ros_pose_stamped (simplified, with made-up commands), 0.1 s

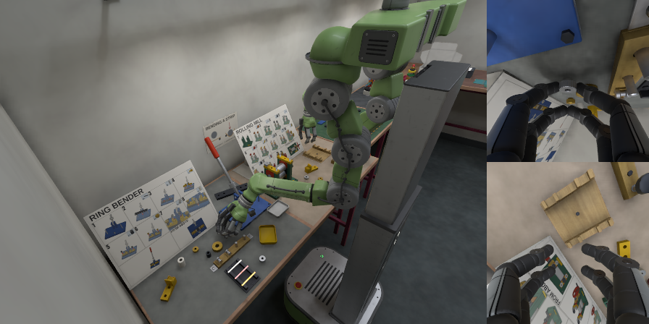R 421 -288 110, 0 0 -100, -87 49 0, 39, tips 18 -27 146, 18 27 146, -18 28 147, -18 -27 146. L 340 440 36, 23 66 -71, -94 34 0, 19, tips 18 17 146, 18 -18 147, -18 -7 143, -18 6 143. Base. Camera -222 800 841, 60 -55 -58, -71 -70 -7
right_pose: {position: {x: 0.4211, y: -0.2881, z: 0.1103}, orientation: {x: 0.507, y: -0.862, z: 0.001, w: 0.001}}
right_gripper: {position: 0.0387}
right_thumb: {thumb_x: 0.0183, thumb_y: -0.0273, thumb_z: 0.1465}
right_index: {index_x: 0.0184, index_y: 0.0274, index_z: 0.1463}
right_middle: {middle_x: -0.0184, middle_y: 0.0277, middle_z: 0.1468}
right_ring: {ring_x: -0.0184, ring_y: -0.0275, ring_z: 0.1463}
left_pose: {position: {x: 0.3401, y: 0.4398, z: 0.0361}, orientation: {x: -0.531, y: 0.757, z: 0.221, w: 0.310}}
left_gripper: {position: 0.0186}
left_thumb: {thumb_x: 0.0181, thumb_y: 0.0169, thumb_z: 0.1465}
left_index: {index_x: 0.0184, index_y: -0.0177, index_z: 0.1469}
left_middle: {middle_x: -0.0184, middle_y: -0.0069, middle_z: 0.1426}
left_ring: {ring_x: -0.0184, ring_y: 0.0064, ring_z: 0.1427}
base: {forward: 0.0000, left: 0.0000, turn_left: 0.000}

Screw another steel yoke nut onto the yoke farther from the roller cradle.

right_pose: {position: {x: 0.4212, y: -0.2882, z: 0.1103}, orientation: {x: 0.507, y: -0.862, z: 0.000, w: 0.001}}
right_gripper: {position: 0.0384}
right_thumb: {thumb_x: 0.0182, thumb_y: -0.0276, thumb_z: 0.1464}
right_index: {index_x: 0.0184, index_y: 0.0275, index_z: 0.1463}
right_middle: {middle_x: -0.0184, middle_y: 0.0274, middle_z: 0.1468}
right_ring: {ring_x: -0.0184, ring_y: -0.0278, ring_z: 0.1462}
left_pose: {position: {x: 0.3394, y: 0.4400, z: 0.0285}, orientation: {x: -0.531, y: 0.757, z: 0.218, w: 0.313}}
left_gripper: {position: 0.0040}
left_thumb: {thumb_x: 0.0181, thumb_y: 0.0074, thumb_z: 0.1432}
left_index: {index_x: 0.0184, index_y: -0.0035, index_z: 0.1421}
left_middle: {middle_x: -0.0184, middle_y: -0.0054, middle_z: 0.1424}
left_ring: {ring_x: -0.0184, ring_y: 0.0038, ring_z: 0.1417}
